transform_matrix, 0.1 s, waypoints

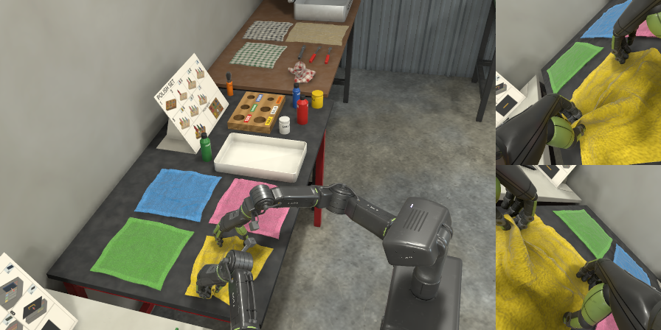R 619 -162 16, 1 0 -100, 96 29 1, 69, tips 15 5 124, 21 88 125, 4 88 125, -13 89 122, -27 89 109. L 595 33 16, 1 0 -100, -99 12 -1, 2, tips 17 -45 121, 22 -62 125, 4 -61 125, -13 -56 122, -28 -58 109. Base. Camera 101 821 1206, 32 -72 -61, -93 -36 -6
right matrix: -0.295 0.956 0.006 0.619 0.956 0.295 0.002 -0.162 0.000 0.007 -1.000 0.016; gripper: 0.069; thumb: 0.015 0.005 0.124; index: 0.021 0.088 0.125; middle: 0.004 0.088 0.125; ring: -0.013 0.089 0.122; little: -0.027 0.089 0.109
left matrix: -0.120 -0.993 0.010 0.595 -0.993 0.120 -0.004 0.033 0.003 -0.010 -1.000 0.016; gripper: 0.002; thumb: 0.017 -0.045 0.121; index: 0.022 -0.062 0.125; middle: 0.004 -0.061 0.125; ring: -0.013 -0.056 0.122; little: -0.028 -0.058 0.109
base: 0.000 0.000 0.000

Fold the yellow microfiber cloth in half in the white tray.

right matrix: -0.295 0.956 0.013 0.619 0.956 0.295 -0.001 -0.162 -0.004 0.012 -1.000 0.011; gripper: 0.042; thumb: 0.016 0.029 0.123; index: 0.021 0.077 0.125; middle: 0.004 0.082 0.125; ring: -0.013 0.083 0.122; little: -0.027 0.085 0.109
left matrix: -0.123 -0.992 0.003 0.593 -0.992 0.123 0.000 0.032 0.000 -0.003 -1.000 0.011; gripper: 0.000; thumb: 0.019 -0.068 0.109; index: 0.020 -0.042 0.118; middle: 0.005 -0.053 0.121
